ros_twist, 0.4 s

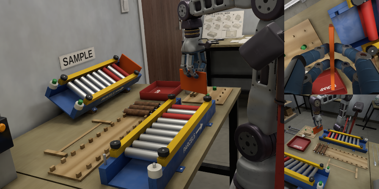R 569 -186 146, -1 0 -100, 39 92 -1, 1, tips 18 -8 146, 18 9 146, -18 9 146, -18 -8 146. Camera 205 887 434, 48 -83 -30, -88 -47 -10

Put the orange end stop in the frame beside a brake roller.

twist: {linear: {x: -0.037, y: 0.105, z: -0.018}, angular: {x: 0.00, y: 0.01, z: 0.84}}
gripper: {position: 0.000}
thumb: {thumb_x: 0.000, thumb_y: 0.000, thumb_z: 0.000}
index: {index_x: 0.000, index_y: 0.000, index_z: 0.000}
middle: {middle_x: 0.000, middle_y: 0.000, middle_z: 0.000}
ring: {ring_x: 0.000, ring_y: 0.000, ring_z: 0.000}
